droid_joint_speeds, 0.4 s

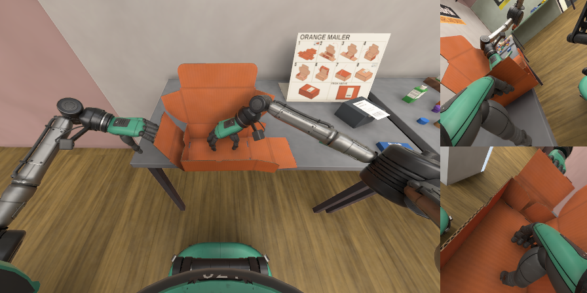R joints 66 32 -68 88 88 -64 -46, 500 -16 797, 1 0 -100, 0 100 0, 62, tips 15 9 124, 21 85 125, 4 88 125, -12 89 121, -27 89 109. L joints 27 45 -8 92 103 -90 -74, 461 239 848, 2 -34 -94, -2 94 -34, 95, tips 15 9 124, 21 -99 126, 4 -103 126, -12 -106 122, -28 -102 104. Torso joints 214. Base. Head 0 43. Camera 148 1 1255, 61 0 -79, 0 -100 0

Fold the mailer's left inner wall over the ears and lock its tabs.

[0.00, 0.00, 0.00, 0.00, 0.00, 0.00, 0.00, 0.31, 0.000, 0.000, 0.000, 0.000, 0.000, 0.000, 0.000, 0.000, 0.000, 0.000, 0.000, 0.000, 0.000, 0.000, 0.000, 0.22, -0.15, -0.11, 0.06, -0.03, 0.04, 0.26, 0.34, 0.000, -0.037, 0.001, 0.002, 0.029, 0.001, -0.002, 0.043, -0.001, 0.000, 0.044, 0.000, 0.000, 0.030, 0.011, 0.000, 0.000, 0.000, 0.000, 0.00, 0.00]
